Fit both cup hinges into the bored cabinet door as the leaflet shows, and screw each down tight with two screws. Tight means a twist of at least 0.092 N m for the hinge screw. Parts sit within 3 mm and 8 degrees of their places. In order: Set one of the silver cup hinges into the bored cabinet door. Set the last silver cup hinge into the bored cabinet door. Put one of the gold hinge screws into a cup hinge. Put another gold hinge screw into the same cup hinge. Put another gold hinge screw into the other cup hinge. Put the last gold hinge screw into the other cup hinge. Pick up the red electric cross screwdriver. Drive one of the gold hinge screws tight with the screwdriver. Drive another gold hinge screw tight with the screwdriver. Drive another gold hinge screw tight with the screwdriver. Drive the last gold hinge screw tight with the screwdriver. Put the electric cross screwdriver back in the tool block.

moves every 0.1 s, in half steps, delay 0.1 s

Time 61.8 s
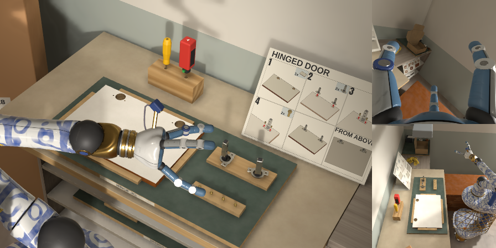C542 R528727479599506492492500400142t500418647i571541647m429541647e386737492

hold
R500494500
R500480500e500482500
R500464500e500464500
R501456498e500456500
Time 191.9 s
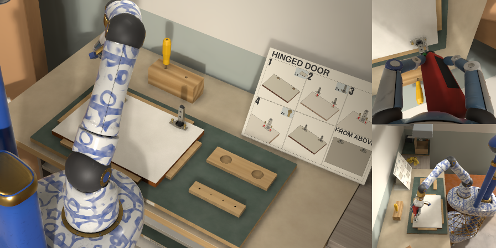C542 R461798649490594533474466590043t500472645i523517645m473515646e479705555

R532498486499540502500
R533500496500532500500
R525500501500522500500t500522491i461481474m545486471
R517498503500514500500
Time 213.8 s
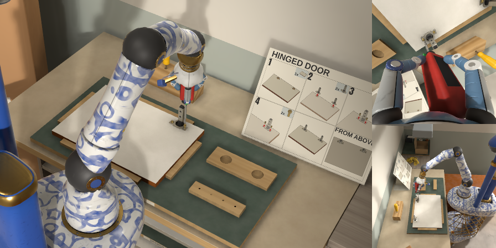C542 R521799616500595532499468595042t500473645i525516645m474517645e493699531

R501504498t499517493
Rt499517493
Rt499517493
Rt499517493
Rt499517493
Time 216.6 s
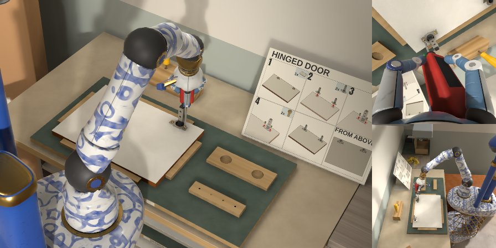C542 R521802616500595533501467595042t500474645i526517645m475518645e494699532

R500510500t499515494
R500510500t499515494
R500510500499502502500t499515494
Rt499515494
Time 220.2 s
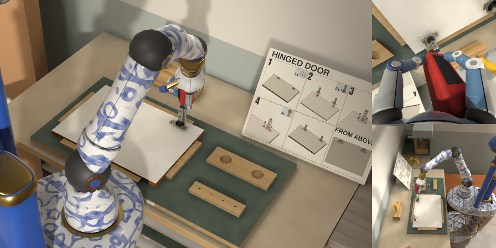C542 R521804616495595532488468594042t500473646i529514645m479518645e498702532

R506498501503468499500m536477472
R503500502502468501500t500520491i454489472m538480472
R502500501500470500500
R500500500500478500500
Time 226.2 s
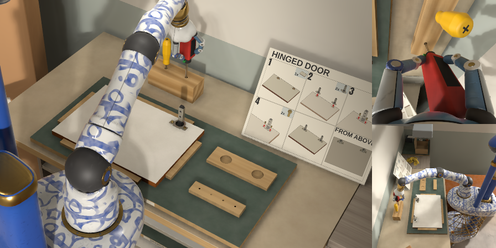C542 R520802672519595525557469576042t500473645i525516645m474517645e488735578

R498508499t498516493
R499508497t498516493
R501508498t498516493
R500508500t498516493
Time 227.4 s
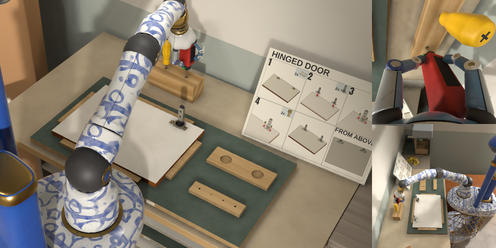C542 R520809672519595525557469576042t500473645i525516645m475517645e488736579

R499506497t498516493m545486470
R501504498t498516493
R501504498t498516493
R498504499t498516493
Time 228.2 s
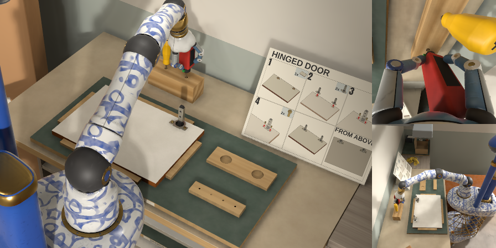C542 R520812672519595524557469576042t500473645i525515645m475517645e488737579

Rt498516493
Rt498516493
Rt498516493
Rt498516493
Rt498516493
R499496497t498516493
Rt498516493
Rt498516493
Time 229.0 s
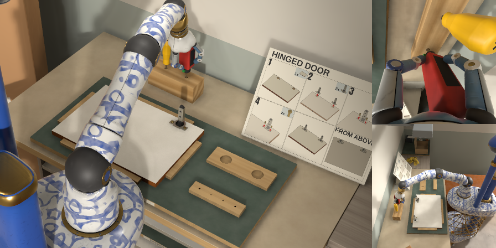C542 R520812672519595524557469576042t500473645i525515645m475517645e488737579

Rt498516493
R501498498t499513495i465486480m539486477
Rt499505498i485495495m516494494
Rt500499500i500500501m500500501
Ri500501500m499501500
Rt500499500i500501500m499502500
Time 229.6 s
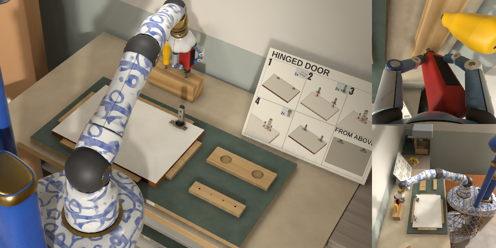C542 R521812672519595525557469576045t500471646i528516646m473517646e488737579

Rt500498500i500501499m499501499
Rt500494500i503503500m497503500
Rt500490500i508505500m491505500
Rt500491500m492503500
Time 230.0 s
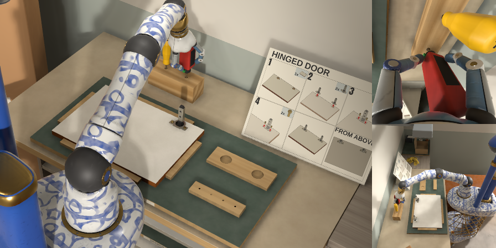C542 R520811672519595524557469576056t500465646i531518646m469520646e488737579

Rt500494501m495501501
Rm499499501
R497490498
R494476494
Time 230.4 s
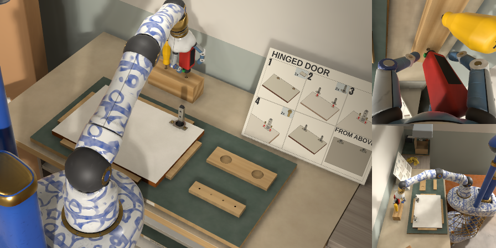C542 R520810672519595524557469576067t500459647i536521646m464521647e488736579

R493460489
R490446485
R485430482
R483416478
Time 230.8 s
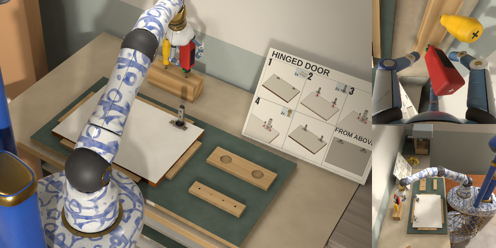C542 R517797668519595525557469576067t500459647i536521646m464521647e487729575

R480414471
R479420462502500501500e495442455
R474442442505500503500
R470466421509500505500
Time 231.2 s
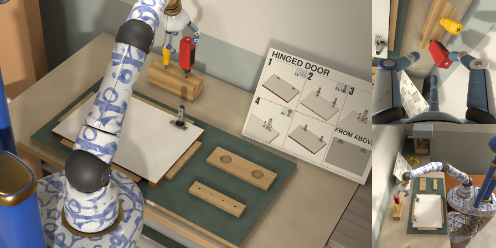C542 R513783660519594527557467575067t500459647i536521646m464521647e484715564

R467478412511498504500
R469484411511498504500
R472488422509498505500
R477490437507498504500
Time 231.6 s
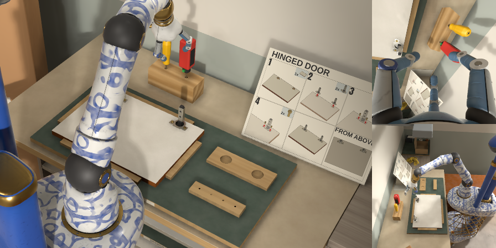C542 R506779640516592537556461573067t500459647i536521646m464521647e479699543

R484492453505500503500
R489494468
R493498484
R499500495499500502500
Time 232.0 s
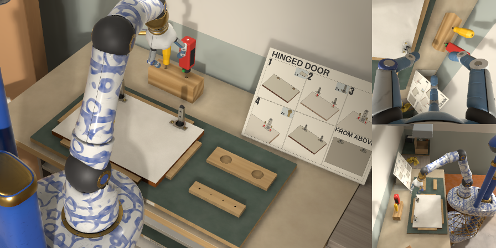C542 R503778634515591538557460572067t500459647i536521646m464521647e476695535

hold
hold
hold
hold
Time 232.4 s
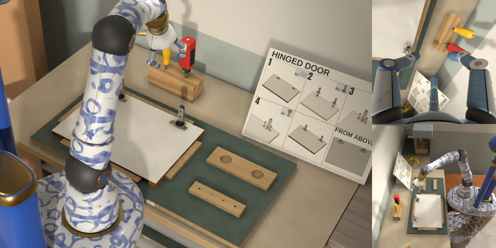C542 R503778634514591538557461572067t500459647i536521646m464521647e476695535

hold
hold
hold
hold
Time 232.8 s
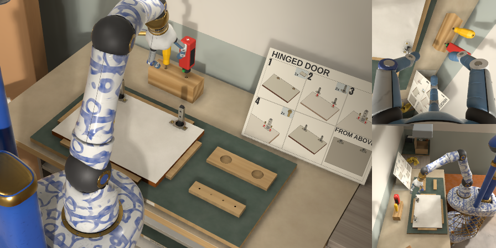C542 R503778634514591538557461572067t500459647i536521646m464521647e476695535

hold
hold
hold
hold
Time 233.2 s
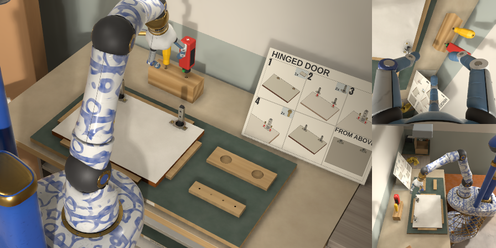C542 R503778634514591538557461572067t500459647i536521646m464521647e476695535

done
